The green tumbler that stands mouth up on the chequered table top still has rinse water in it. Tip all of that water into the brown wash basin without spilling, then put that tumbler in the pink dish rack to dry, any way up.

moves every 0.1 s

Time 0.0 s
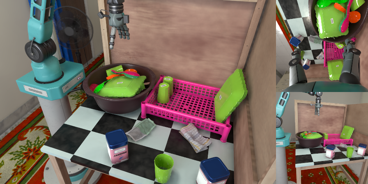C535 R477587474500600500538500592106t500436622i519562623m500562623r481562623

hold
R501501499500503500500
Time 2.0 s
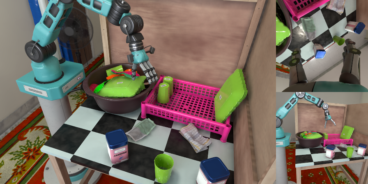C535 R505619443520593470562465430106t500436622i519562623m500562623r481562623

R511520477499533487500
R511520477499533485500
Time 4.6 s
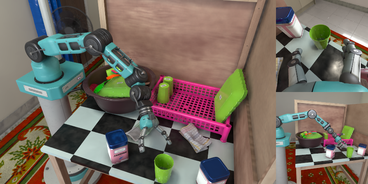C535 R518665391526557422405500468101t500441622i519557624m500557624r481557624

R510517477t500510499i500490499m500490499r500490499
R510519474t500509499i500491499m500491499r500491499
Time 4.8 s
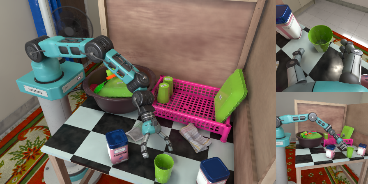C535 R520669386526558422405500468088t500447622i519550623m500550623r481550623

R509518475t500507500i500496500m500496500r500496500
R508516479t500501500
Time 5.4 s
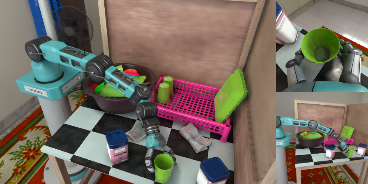C535 R524676376526558422405500468081t500450623i519545623m500545623r481545623

Rt500513500i500495500m500495500r500495500
Rt500502499i500501500m500501500r500501500
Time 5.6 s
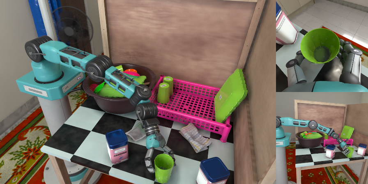C535 R524676376526558422405500468074t500455623i519544623m500544623r481544623

hold
Rt500497499i500499500m500499500r500499500
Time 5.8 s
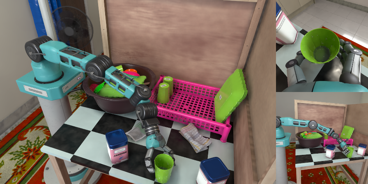C535 R524676376526558422405500468077t500454622i519545623m500545623r481545623

Rt500502500i500496500m500496500r500496500
Rt500504500
Rt500505500i500496500m500496500r500496500
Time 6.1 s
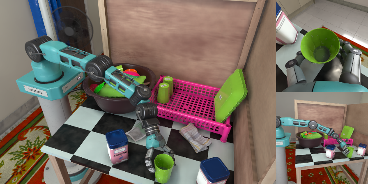C535 R524676376526557422405500468072t500455622i519542623m500542623r481542623

Ri500496500m500496500r500496500
Ri500496500m500496500r500496500
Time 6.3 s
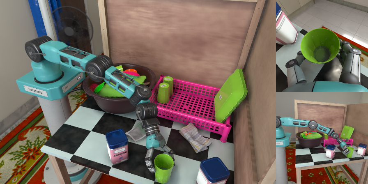C535 R524676376526557422405500468068t500457622i519540623m500540623r481540623

Rt500503500i500495500m500495500r500495500
Rt500503500i500495500m500495500r500495500
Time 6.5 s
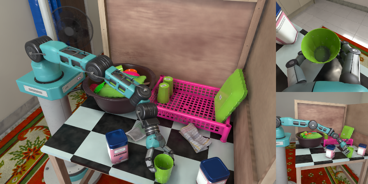C535 R524676376526557422405500468065t500458622i519538623m500538623r481538623

Rt500501500i500495500m500495500r500495500
Rt500499500i500501500m500501500r500495500
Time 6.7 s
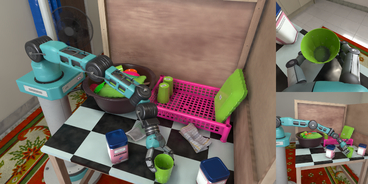C535 R524676376526557422405500468064t500458622i519536623m500536623r481535623

Rm500501500r500495500
Rr500495500
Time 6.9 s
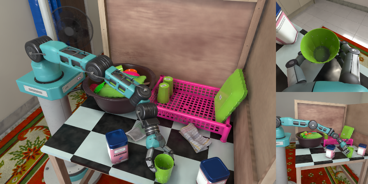C535 R524676376526557422405500468065t500457622i519537623m500537623r481533623

Rt500505500i500498500m500498500r500499500
Rt500513499i500494499m500495499r500496499
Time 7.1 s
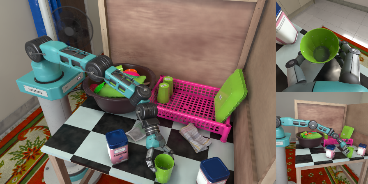C535 R524676376526557422405500468065t500457622i519537623m500537623r481532624

Rt500519498i500491499m500492499r500493499
Rt500519498i500491499m500491499r500491498
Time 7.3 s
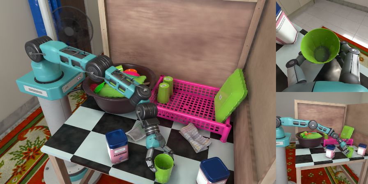C535 R524676376526558422405500468061t500460622i519536623m500536623r481532623

R500499500t500519498i500491499m500490499r500489498
R500495500t500518498i500490499
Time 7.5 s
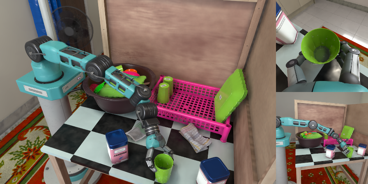C535 R524676376526558422405500468060t500461622i519535623m500535623r481532623

R500489501
R498480503r500490499
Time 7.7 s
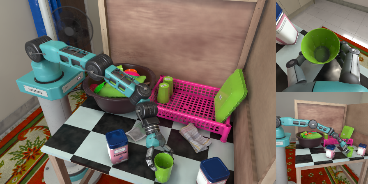C535 R524674377526557422405500468060t500460622i519535623m500535623r481532623

R496471506
R492462511500499500500
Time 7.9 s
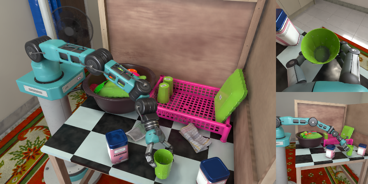C535 R523669378526557422405500468060t500460622i519535623m500535623r481532623

R489458517500498500500
R484455523500495500500
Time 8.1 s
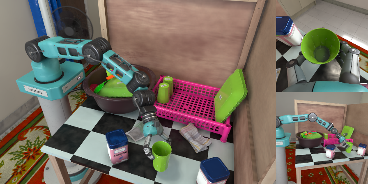C535 R521660381527557423406500467060t500460622i519535623m500535623r481532623

R481456527501492500500
R478459529501488500500
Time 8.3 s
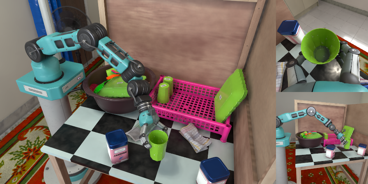C535 R517650387532557424408500461060t500460622i519535623m500535623r481532623

R477464531501485501500
R476467532500482501500
